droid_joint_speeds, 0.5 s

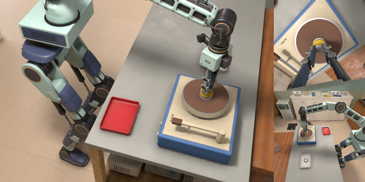R joints 25 61 27 48 -24 75 -158, 683 -162 945, 1 0 -100, 44 90 0, 25. Torso joints 365. Base. Camera 667 -1010 1822, -19 64 -75, 95 30 1

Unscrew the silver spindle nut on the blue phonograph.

[-0.01, -0.02, -0.05, 0.02, 0.05, -0.03, 0.26, 0.73, 0.000, 0.000, 0.000, 0.000]
